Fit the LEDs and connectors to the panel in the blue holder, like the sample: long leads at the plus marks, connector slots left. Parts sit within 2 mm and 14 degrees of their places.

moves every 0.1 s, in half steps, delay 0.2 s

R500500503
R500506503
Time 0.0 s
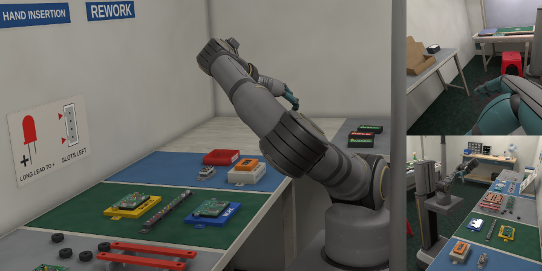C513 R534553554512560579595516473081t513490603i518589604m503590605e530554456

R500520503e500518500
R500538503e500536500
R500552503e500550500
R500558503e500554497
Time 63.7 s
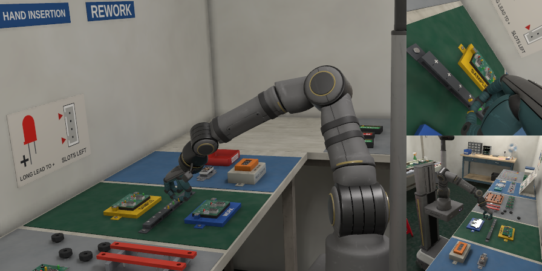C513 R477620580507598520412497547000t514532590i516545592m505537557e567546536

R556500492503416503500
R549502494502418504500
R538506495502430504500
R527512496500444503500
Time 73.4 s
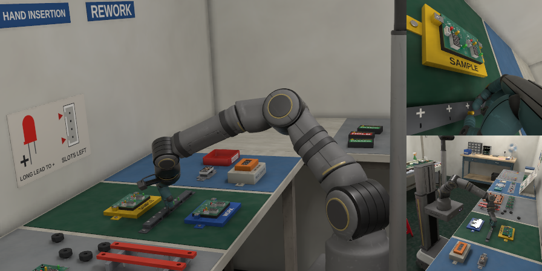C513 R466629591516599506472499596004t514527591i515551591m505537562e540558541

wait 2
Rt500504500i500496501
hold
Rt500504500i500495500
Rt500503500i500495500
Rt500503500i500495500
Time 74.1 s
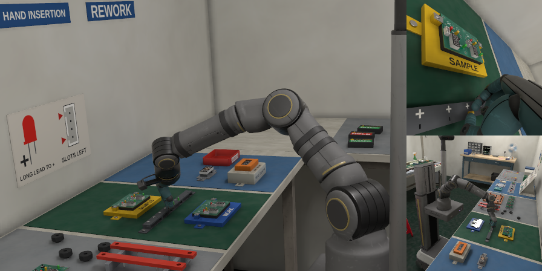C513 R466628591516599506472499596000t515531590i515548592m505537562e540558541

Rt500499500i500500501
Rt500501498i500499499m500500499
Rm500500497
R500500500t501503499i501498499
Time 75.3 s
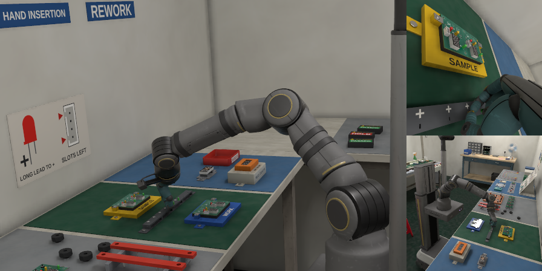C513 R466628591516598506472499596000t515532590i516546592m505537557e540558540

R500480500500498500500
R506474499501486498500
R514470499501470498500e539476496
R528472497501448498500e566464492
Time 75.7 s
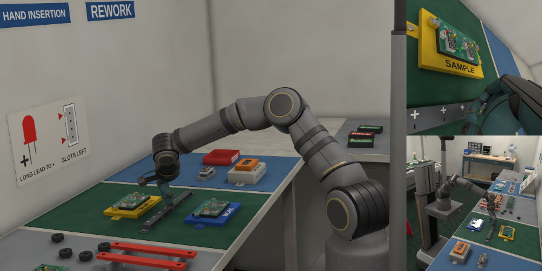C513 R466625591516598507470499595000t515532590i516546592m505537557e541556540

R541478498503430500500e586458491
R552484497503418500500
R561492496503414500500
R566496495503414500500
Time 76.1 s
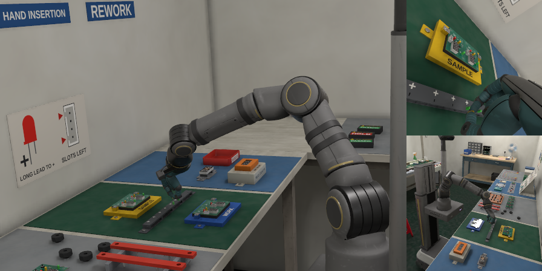C513 R473621590513598514436497577000t515532590i516546592m505537557e554549538

R569500498503416500500e623522530
R569502498503416500500e636560556
R565500500503416503500
R560498500503414503500
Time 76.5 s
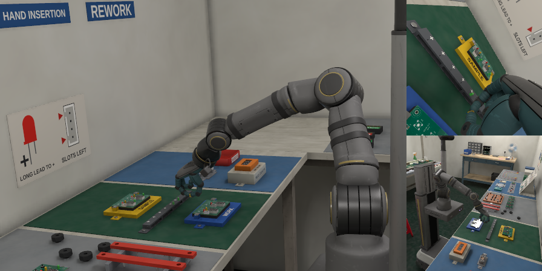C513 R484621590505598521406497535000t515532590i516546592m505537557e575551541

R554502501502416504500
R541508500500428503500
R528514500500444503500
R514518499500466500500
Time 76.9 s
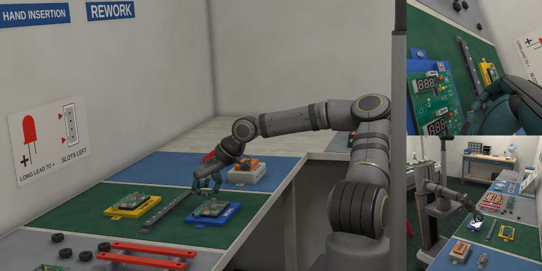C513 R494621590492597522401495486000t515532590i516546592m505537557e593571552

R506520499
hold
hold
hold
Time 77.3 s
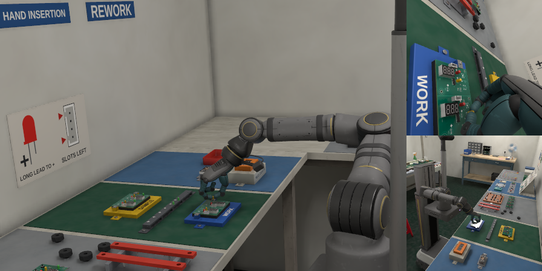C513 R496624589488597521404495471000t515532590i516546592m505537557e595577554

hold
R499504502493500505500
R500506503487500510500
R500506503
hold
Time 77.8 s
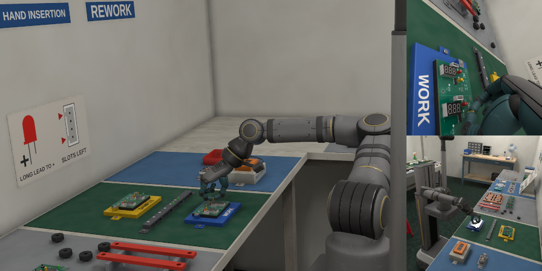C513 R495625589486597518405492471000t515532590i516546592m505537557e595580555

R500500500499500502500
hold
hold
hold
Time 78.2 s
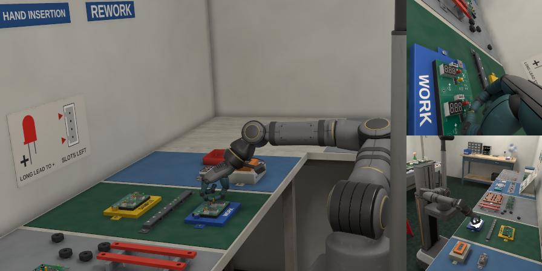C513 R496625590484598515405489472000t515532590i516546592m505537557e596581555

hold
R498502499
R498504499
Rt500501499i501497498
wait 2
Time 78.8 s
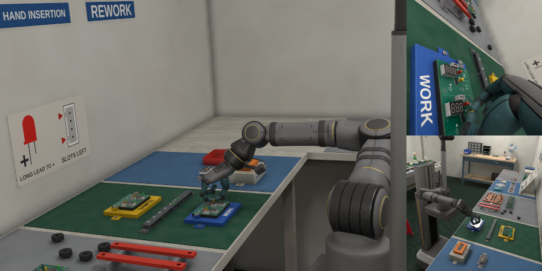C513 R495626589484598515405489472000t515532590i516546592m505537557e596581555

hold
R499502502
R499504502
R499504502
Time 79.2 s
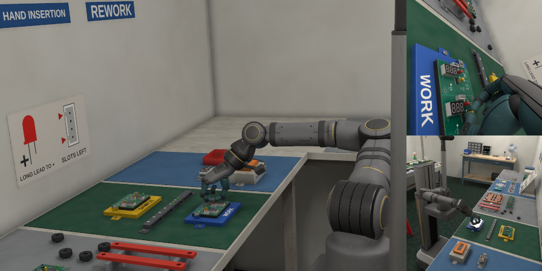C513 R495626589484598515405489472000t515531590i516545591m505537557e596581555

hold
hold
Ri500499500
Rt500501500
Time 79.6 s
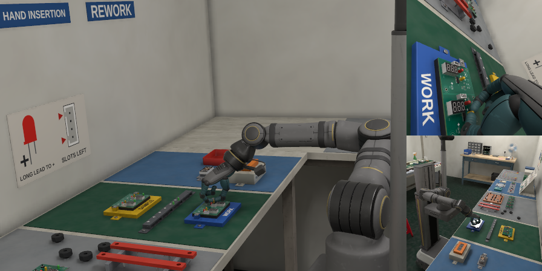C513 R495626590484598515405489472000t515531590i516545591m505537557e596582555

Rt500499500i500501500
Rt500498500
Rt500498500i500502500
Rt500497500i500503500
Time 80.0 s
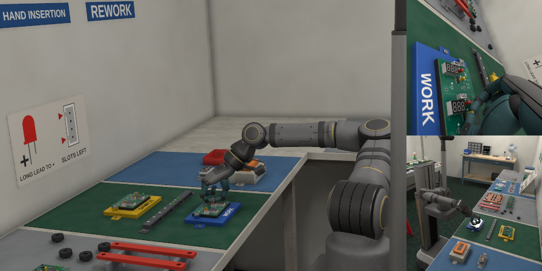C513 R495626590484598515405489472000t515530591i516546591m505537557e596582555

Ri499504500m500500501
Ri499504500m500500503
Rm500500504
Rm500499503
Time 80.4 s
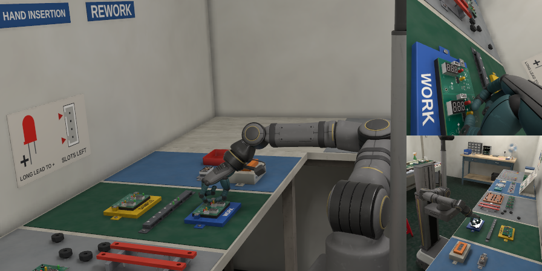C513 R495626590484598515405489472004t515527590i516550591m505537558e596582555

Rm500500502
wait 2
R500490500m500500501
R497482500500502500500
R493476502500514500500
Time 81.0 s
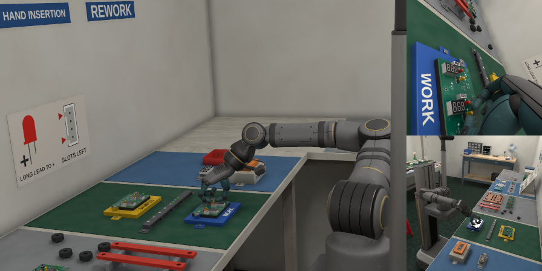C513 R495626589484598515405489472005t514527591i515551591m505537562e596581555

R486480504500530497500e493458486
R475486508501554496500e479424475
R464492509499570494500
R451494512499582494500
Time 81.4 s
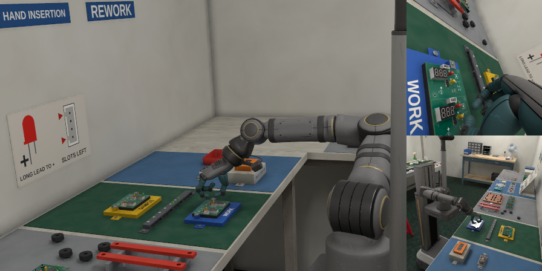C513 R494622590488598517401490487005t514527591i515551591m505536562e594574553

R443498515498584496500
R438498519498586496500
R437494523498586496500e355428439
R437492523500586497500e368468458
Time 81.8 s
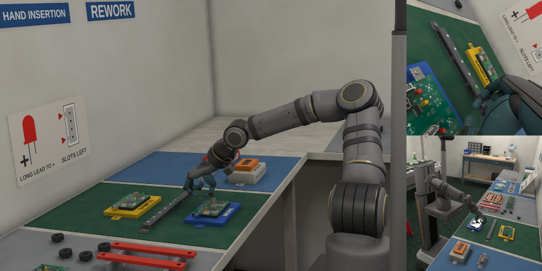C513 R485623593501598519407494537005t514527591i515551591m505536562e575552543

R440496523498586499500e383502484
R445502519498586499500e395524501
R452510517497584497500
R463518513497572497500
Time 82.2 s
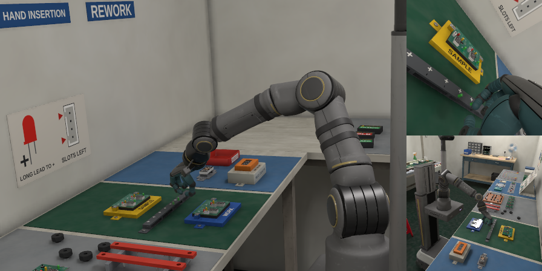C513 R475622596511599513438497578005t514527591i515551591m505536562e554550539

R475526508498556499500
R488530505498534499500
R496528502
R499520502
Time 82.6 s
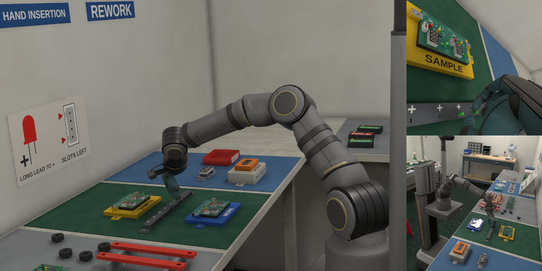C513 R469625598516599506470499595005t515527591i515551591m505536562e542557541

hold
hold
hold
R501502498
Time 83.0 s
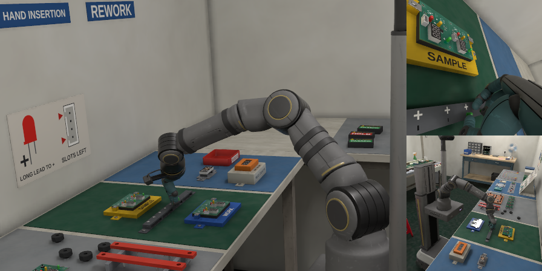C513 R469628598516599506472499596005t515527591i515551591m505536562e540558541

R501504498
R501504498
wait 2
Rt500505500i500496500
hold
Ri500496501
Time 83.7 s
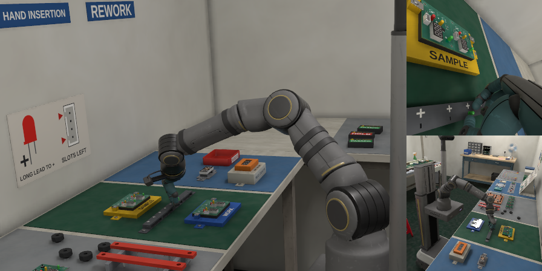C513 R469629598516599506472499596004t515527590i515551591m505536562e540558541

Rt500497500i500496501
Ri500496500
Ri501495500
Rt500503499i500499499m500500499
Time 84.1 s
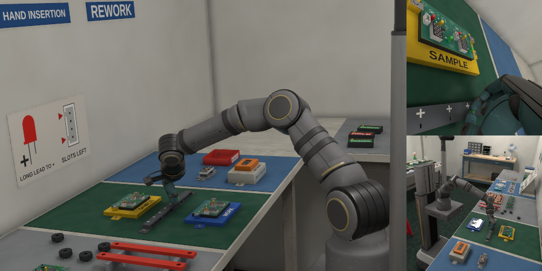C513 R469628598516599506472499596000t514530591i516546592m505536562e540558541

Rm500500498
Rt500505499i500499499m500500497
R500496500t500503500
Rm500500497
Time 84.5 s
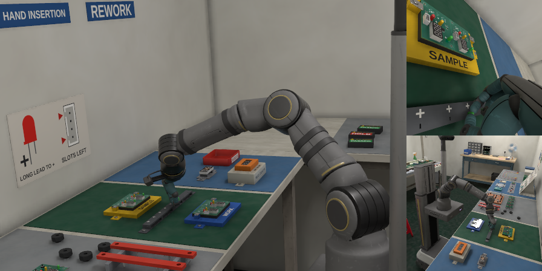C513 R469629598516599506472499596000t514530590i516545591m505537561e540558541

hold
hold
hold
R500494500
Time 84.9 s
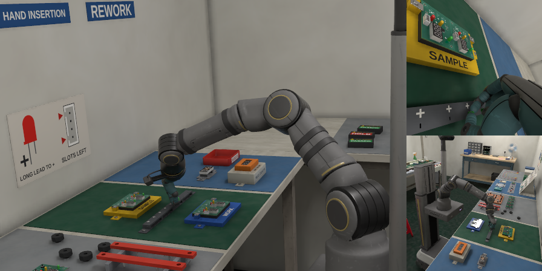C513 R469628598516599506472499596000t514531591i516545591m505537558e541558541

R500490500
R500484500
R502480501500498500500
R505474497501486498500
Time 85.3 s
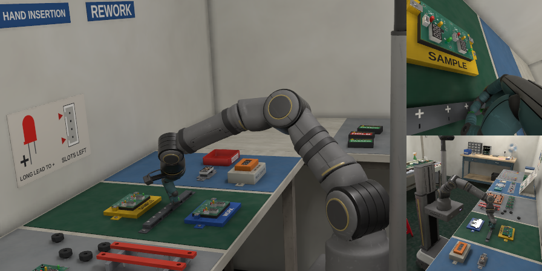C513 R469627598516599506472499596000t514531591i516545591m505537558e541558541

R513470490501470498500
R527474481503448500500e564456486
R539478475503430500500e583450481
R551486467504418498500e594452474
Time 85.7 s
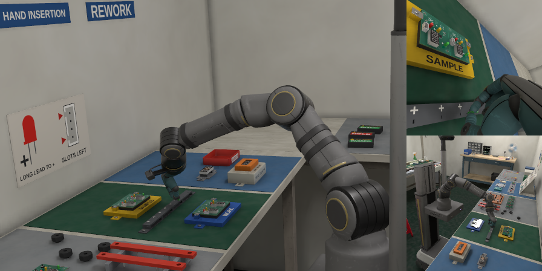C513 R471623597516598508461498592000t514531591i516545591m505537558e546553539

R558492462504414498500e598460472
R563498456501414498500e605476483
R565500456501416498500e620502506
R567502457502416501500e638536534
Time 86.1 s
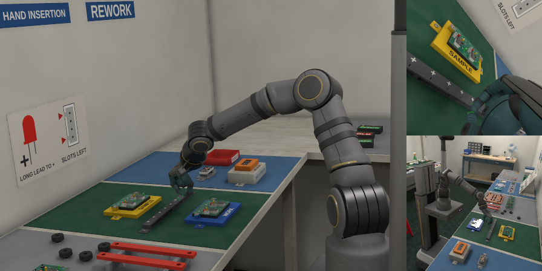C513 R478621592511598517427497568000t514531591i516545591m505537558e559546535

R564500460503414503500e651574556
R558498465502414504500e644608568
R551500470502416504500e618626564
R538506477502428504500e581616552
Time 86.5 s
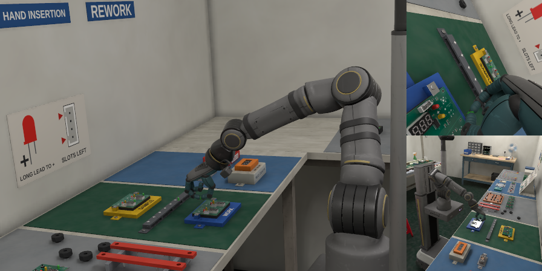C513 R490621583500597522401497516000t514531591i516545591m505537558e588555542

R527512483500444503500e547592537
R515516492500468500500
R505518497
R500514500498496499500
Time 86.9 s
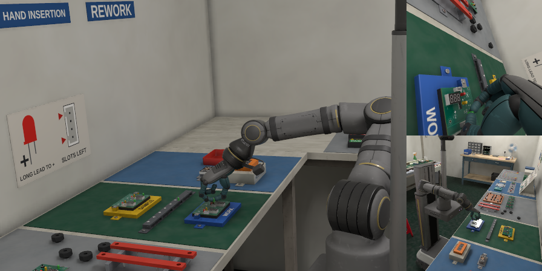C513 R497622579489597522403495475000t514531591i516545591m505537558e599572549

hold
hold
hold
R497500500499502492500
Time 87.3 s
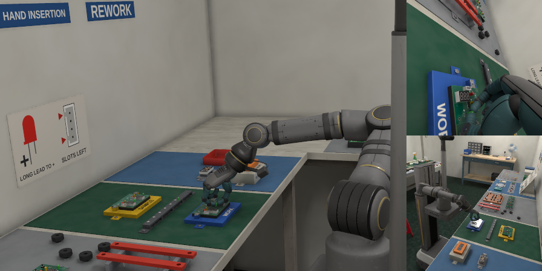C513 R497624579489597521404495472000t514531591i516545591m505537558e599573550

R497502500500502484500
R494502501500502484500
hold
hold
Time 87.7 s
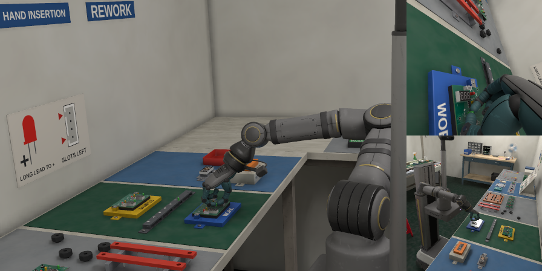C513 R497625579494598521404500472000t514531591i516545591m505537558e595570550

R500500500
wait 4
R498502499
hold
hold
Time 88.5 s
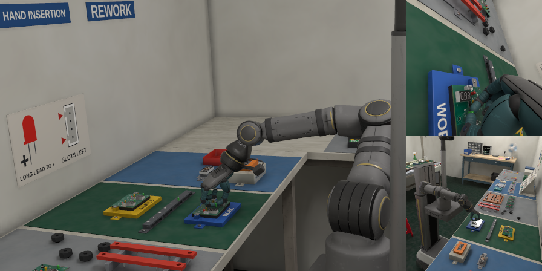C513 R497625579497598521404502473000t514531591i516545591m505537558e595570550

hold
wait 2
R500502500
R500504500
hold
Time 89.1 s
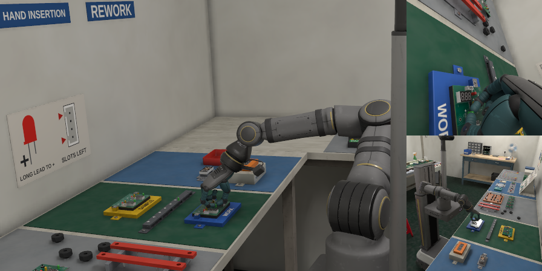C513 R497625579497598521404502473000t514531591i516545591m505537558e595570550

hold
R499502502
hold
hold
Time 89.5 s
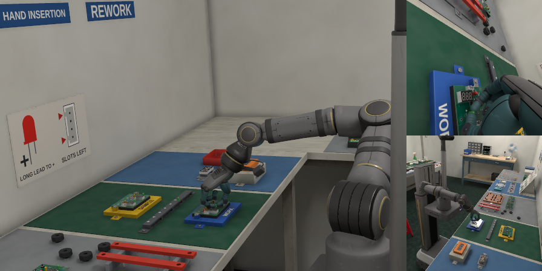C513 R497625579496598521404502473000t514531591i516545591m505537558e595570550

hold
R500498500
R500496500
hold
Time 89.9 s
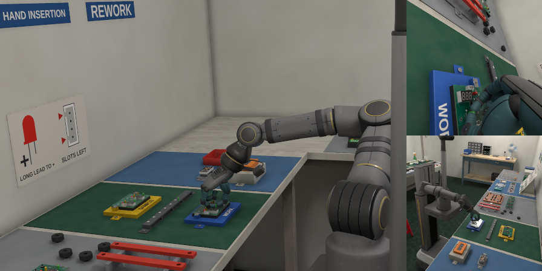C513 R497626579496598521404502473000t514531590i516545591m505537558e595570550

R499496502t501502499
hold
hold
hold
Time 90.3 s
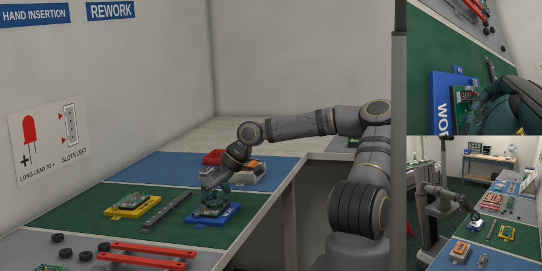C513 R497625579497598521404502473000t514531591i516545591m505537558e595570550

hold
hold
R498502499
R498504499
hold
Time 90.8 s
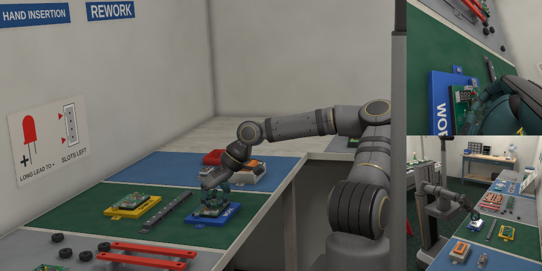C513 R497625579496598521404502473000t515531590i516545591m505537558e595570550

hold
hold
R499502502
hold
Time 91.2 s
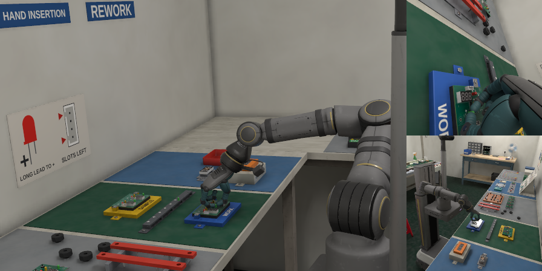C513 R497625579496598521404502473000t515531590i516545591m505537558e595570550

hold
R500502500
hold
hold
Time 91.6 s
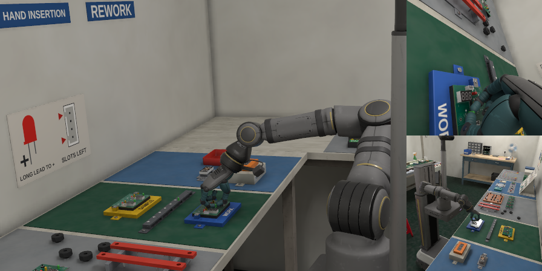C513 R497625579496598521404502473000t515531590i516545591m505537558e595570550

hold
hold
R499500502
R499496502
